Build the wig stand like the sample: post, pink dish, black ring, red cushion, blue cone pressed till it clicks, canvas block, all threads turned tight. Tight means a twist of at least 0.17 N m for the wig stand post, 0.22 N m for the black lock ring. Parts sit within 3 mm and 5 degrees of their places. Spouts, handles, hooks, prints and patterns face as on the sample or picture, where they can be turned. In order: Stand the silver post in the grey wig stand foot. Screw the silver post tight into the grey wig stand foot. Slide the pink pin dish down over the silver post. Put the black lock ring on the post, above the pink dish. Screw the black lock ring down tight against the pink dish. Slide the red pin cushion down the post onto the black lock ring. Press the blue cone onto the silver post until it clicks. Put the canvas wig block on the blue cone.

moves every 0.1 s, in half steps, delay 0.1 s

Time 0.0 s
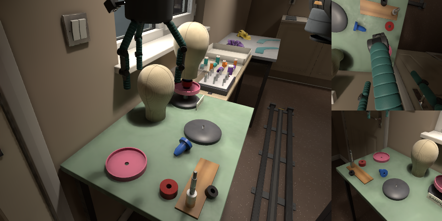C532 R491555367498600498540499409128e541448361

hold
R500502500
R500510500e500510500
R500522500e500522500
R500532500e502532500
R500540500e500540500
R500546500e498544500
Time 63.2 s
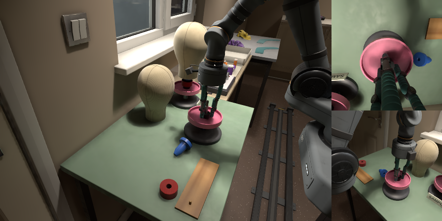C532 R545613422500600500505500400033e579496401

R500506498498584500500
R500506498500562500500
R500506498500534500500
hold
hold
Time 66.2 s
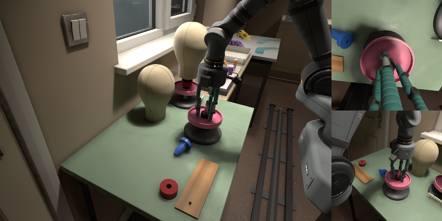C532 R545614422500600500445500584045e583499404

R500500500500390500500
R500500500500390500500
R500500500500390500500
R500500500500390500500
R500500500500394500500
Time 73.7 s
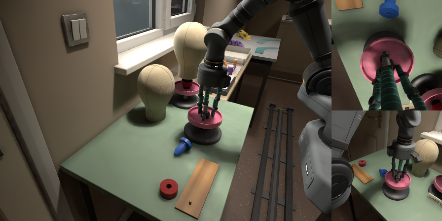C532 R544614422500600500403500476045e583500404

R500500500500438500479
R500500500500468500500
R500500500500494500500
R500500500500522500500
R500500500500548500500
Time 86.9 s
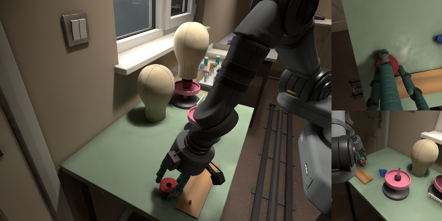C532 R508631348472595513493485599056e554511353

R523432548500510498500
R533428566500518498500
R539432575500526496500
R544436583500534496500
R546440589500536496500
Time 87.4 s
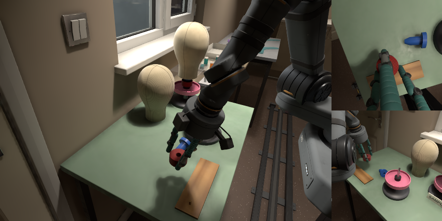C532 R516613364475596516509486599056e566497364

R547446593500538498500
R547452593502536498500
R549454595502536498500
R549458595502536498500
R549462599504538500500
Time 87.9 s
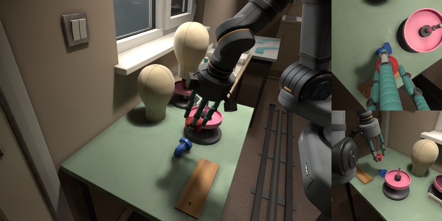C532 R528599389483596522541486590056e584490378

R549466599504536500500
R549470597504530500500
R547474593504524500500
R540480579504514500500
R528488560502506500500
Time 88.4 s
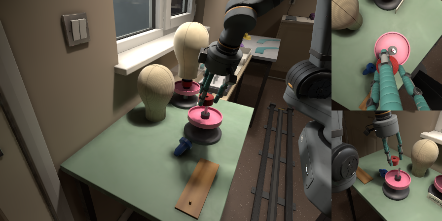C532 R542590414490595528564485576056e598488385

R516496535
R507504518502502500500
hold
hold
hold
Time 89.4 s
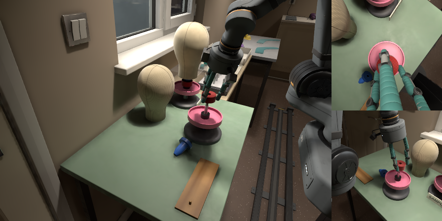C532 R545594421490595529565484574056e598489388

R500546500
R500552502
R500550500
R500542498
R500534498e481512511
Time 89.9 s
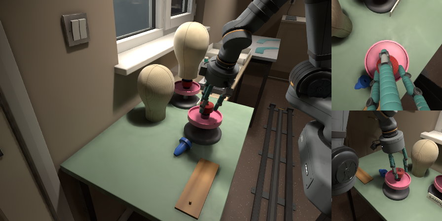C532 R545607421490595529565484574056e588491390

R502518500
R502506500
hold
hold
R500504502500500500513
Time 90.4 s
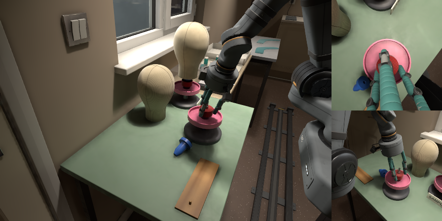C532 R545609421490595529565484574056e587492391

R500502502
hold
hold
hold
hold
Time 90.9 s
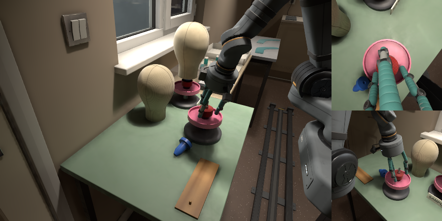C532 R545609421490595529565484574070e587492391

hold
hold
R502480494
R503462488
R500450478
R492448470500500502493
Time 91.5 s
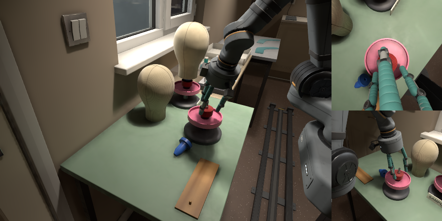C532 R545604420490595529565484574070e591491390

R467456452502502504500
R445468436504504506488
R431488425502506504500
R427510425500506498494
R429530431493506488500
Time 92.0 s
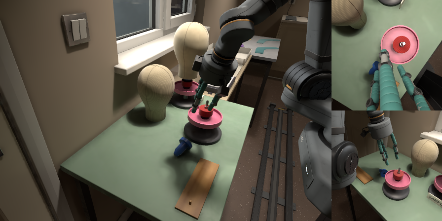C532 R533595404487594532568485572056e591489383

R435544436486504479500
R444554444484504473500
R451558453484504473500
R459562461486502479500
R470560470489500485500
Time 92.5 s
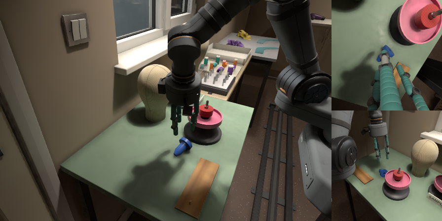C532 R517609389510597520567478571052e559499376

R483548485493500492500
R494534496
R500518500
hold
hold
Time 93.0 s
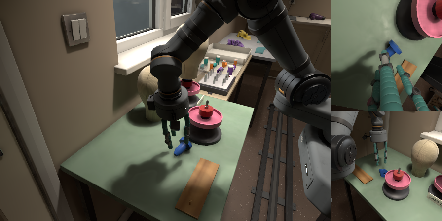C532 R514618386516597517566477571052e546507374

hold
R502520504
R505540508502500498500
R507552510
R507554510
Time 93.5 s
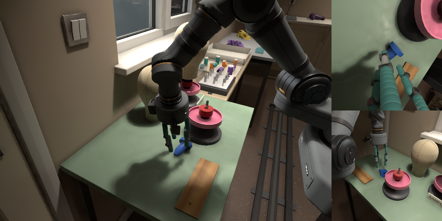C532 R515625387517597517566476571052e543511375

R509546507
R507534508500498500470
R502520504
R500506500500500502500
R500500500500502502500
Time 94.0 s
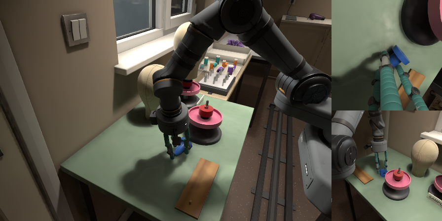C532 R516634388517597518565476572045e540515376

hold
hold
hold
hold
hold
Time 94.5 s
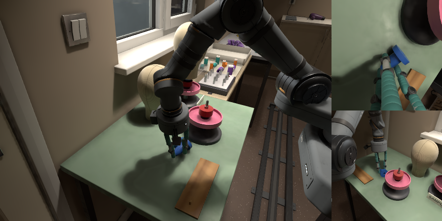C532 R516633388516597517566476571035e540515376

R500480500500496498500
R500460500502490496500
R504446504505470488500
R509442507510450477500
R509442511512436467500
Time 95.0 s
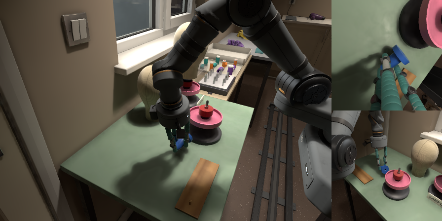C532 R517624389519596522552471580034e542511374

R509446513511430459500
R511450515509430455500
R513452517507430451500
R515452517505434450500
R515452517504436446500
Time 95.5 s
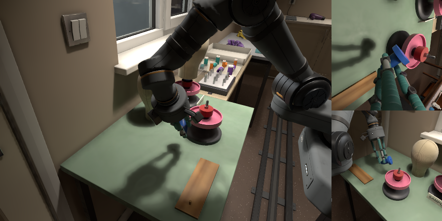C532 R520609393533582547474460588034e540509364

R515452517502438442500
R515450519500442438500
R515452521500446436500
R518452523497448434500
R520452523495452432500
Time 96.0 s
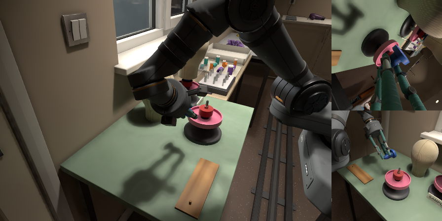C532 R524597398542563565422489562034e536510357

R522454523495456428500
R522456525495460426500
R522458527493464424500
R522460527493470422500
R524462528492474420500
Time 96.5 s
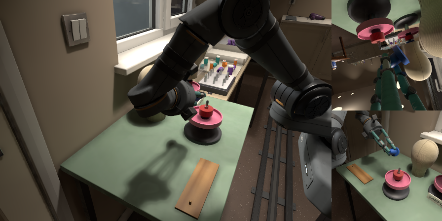C532 R530584405550534580421556525034e531514352

R526466528490478420500
R528472530488482419500
R531478536488486419500
R533488540489490423500
R535506540491496432500
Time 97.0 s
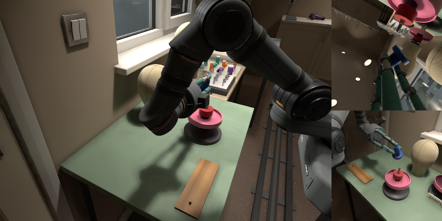C532 R538577414551504586479597508034e525520353

R533522538492500446500
R522530525496500468500
R511530511497500486500
R502518502
R500506500
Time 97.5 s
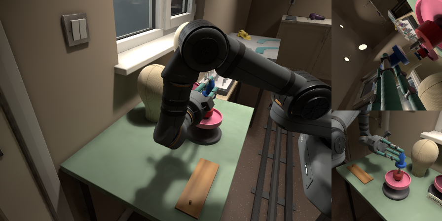C532 R543583420550493586507600505034e519531357

hold
hold
R500510498500500502500
R500520498498500502500
R500526498498500502500
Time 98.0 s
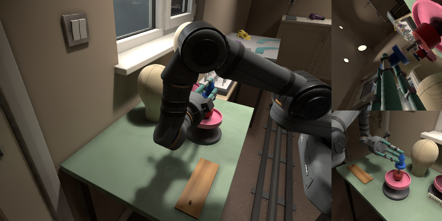C532 R543585420550494586505600504034e519532356

R500526500
R500516500
hold
hold
hold
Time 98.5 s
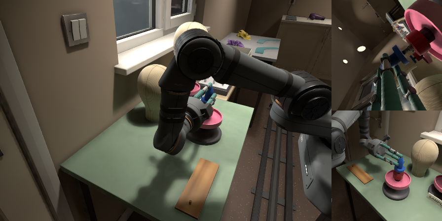C532 R543589420550495586505600503034e518535356

R500506500
R500514500
R500518500
R500516500
R500514500
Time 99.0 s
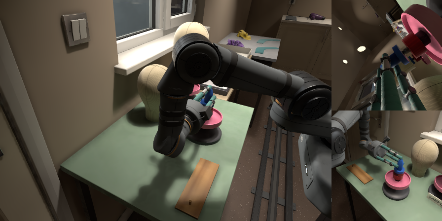C532 R543592420551495586505600503034e517538356

R500514500
R500516502
R500518502
R500518502
hold
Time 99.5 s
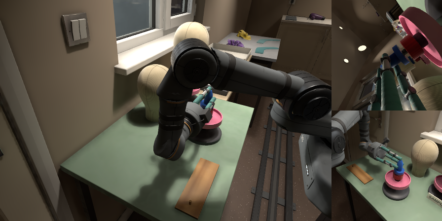C532 R543593420550493586505600505034e516540356

hold
R500512502
R500508502
R500502502
R500496502
hold
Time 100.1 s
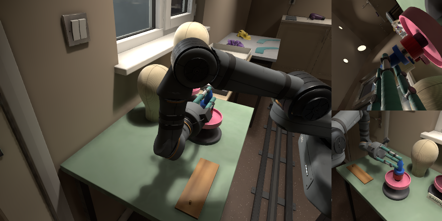C532 R543593420550494586505600504034e516540356

hold
R502498500502500500521
hold
hold
R500502502
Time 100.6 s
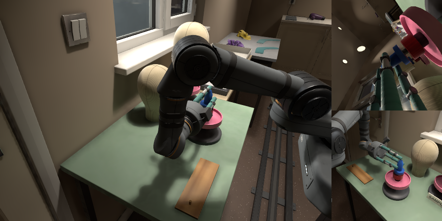C532 R543592420550495586505600504047e517538356

hold
hold
hold
hold
R488502479
R473504458500500504500
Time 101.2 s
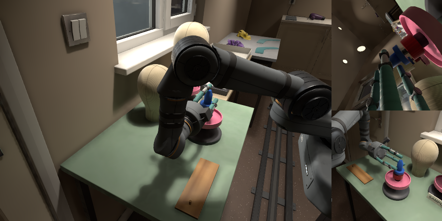C532 R543593419550495586505600503056e516539355

R456504449503498516500
R445504456508498532500
R440506472514498557500
R439508486519496577505
R446508496520500587500
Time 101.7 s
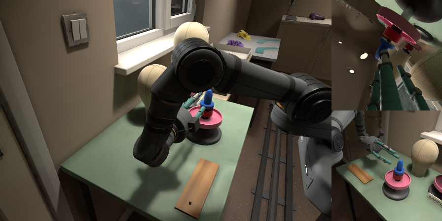C532 R528594409549506587465593513056e517536347

R450508499520504589514e519472513
R450506503520508589500e519474517
R450508505518510587514e519480519
R448508506516516589500e517478521
R450508507514520589516
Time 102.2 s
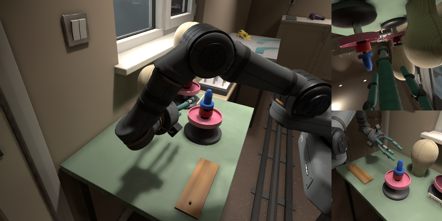C532 R515596409542527587413541529077e521531350

R451508509512524587500
R451508509512526585516
R451510511510530584500
R453510511508534584515
R453512511506538584500
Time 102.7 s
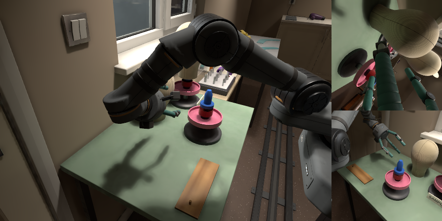C532 R502598412533548581423464553100e524528357

R453512513504542580519
R453516515501546578500
R453520519499546576500
R456526523499544568500
R460530529498538556500e505524540
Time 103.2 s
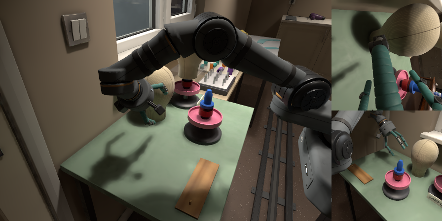C532 R488603417521568570499428570121e526529367

R474532528498524534500
R490530525497510514500
R497518514498502504500
R500506504
hold
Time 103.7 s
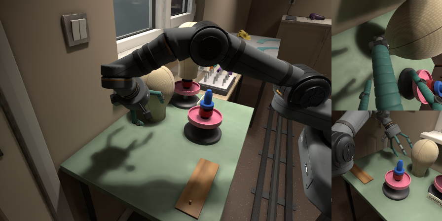C532 R484609422518572567519431569121e525533372

hold
R503514512
R506532526
R511552539
R513562543
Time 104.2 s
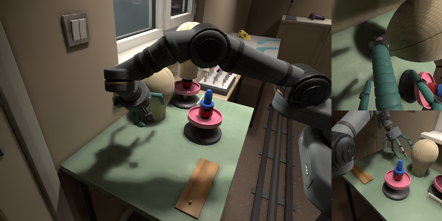C532 R486614425518572567519431569121e525535374

R513558543
R511548539
R508536535
R508530534
R510528535
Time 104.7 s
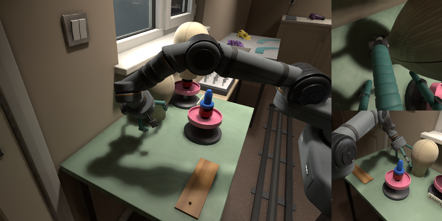C532 R488627435518572567519431570121e525543381

R511528537502500500500
R510522535
R510516529
R506512522
R503510516500498500467
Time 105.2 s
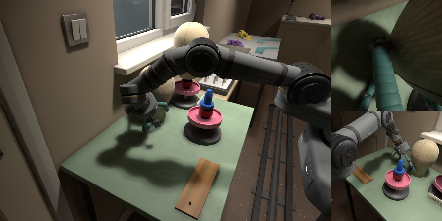C532 R491633443518572567519431570117e526547387

R503508510
hold
hold
hold
hold
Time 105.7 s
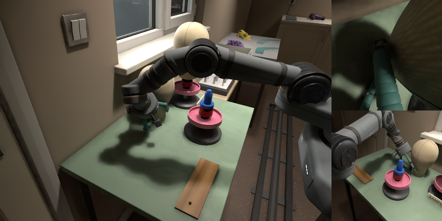C532 R491633444518572567518431570110e526547388

hold
hold
hold
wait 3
R504482498
R510458493
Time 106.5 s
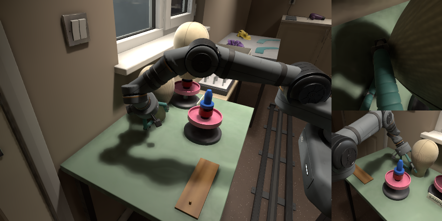C532 R492633444518573567518431570109e527546388

R523424486
R538402475
R548396471
R554398468
R560402466504504500500
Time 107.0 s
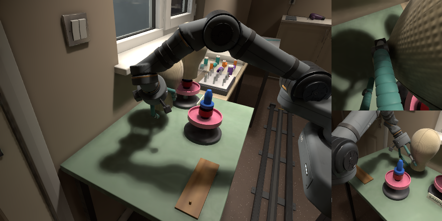C532 R500613439516573567518432571109e535529386

R563404461e569428481
R569408461
R573412461
R577420459
R581426454502502498500
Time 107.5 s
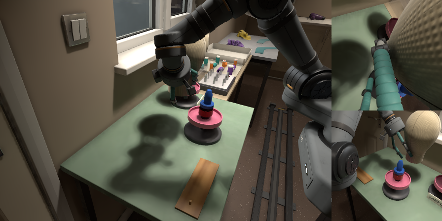C532 R520588428516573567519431570109e559504381

R585436452
R585448454
R575466459
R560482468
R539496479
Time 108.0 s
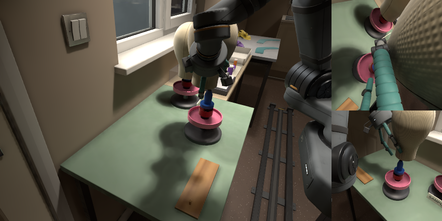C532 R541577417516572567520431570109e579494378

R517502489
R506502496
hold
hold
hold
hold
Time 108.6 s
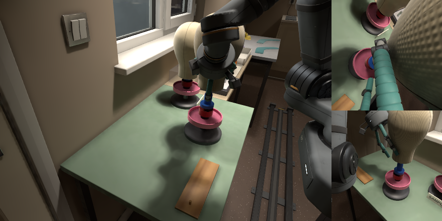C532 R543578416517573567520431570109e580494378

R498502494504500500500
R497512490506500500500
R499520490
R500524494
R502530498
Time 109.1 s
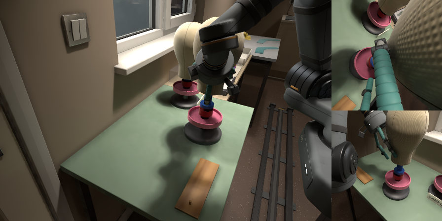C532 R542582415517571568520430569109e577495376

R502536500
R502540498
R500540498
R500536498
R502528498
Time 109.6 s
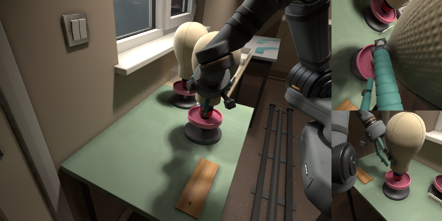C532 R542595415517571568520430569109e570500375

R502514498
hold
hold
hold
R502502498500500500518
hold
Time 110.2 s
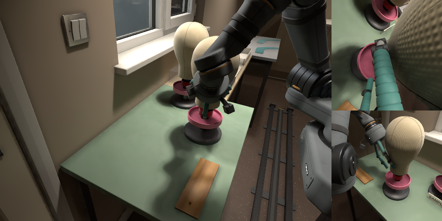C532 R542596415517571568519430568109e569500374

hold
hold
hold
hold
hold
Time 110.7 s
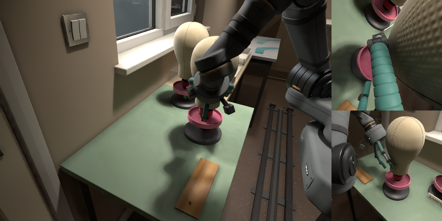C532 R543596415517571568519430568127e569501374

hold
R495500482
R489498461
R484494439
R481488423
R480482415
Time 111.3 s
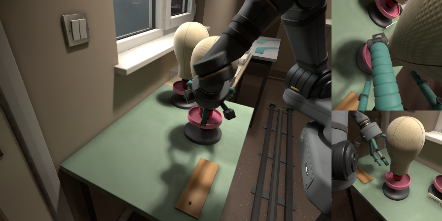C532 R539595403517571568519430568127e566501367

R480480419
R484484439
R489490461
R497496480
hold
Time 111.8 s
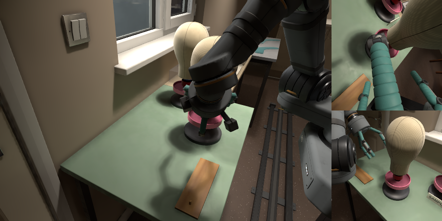C532 R536591388517571568519430568127e563501360

hold
hold
hold
hold
hold
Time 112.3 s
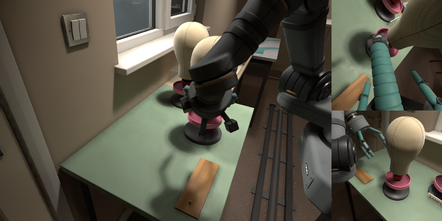C532 R536591388517571568519430568127e563501359

hold
hold
hold
hold
hold
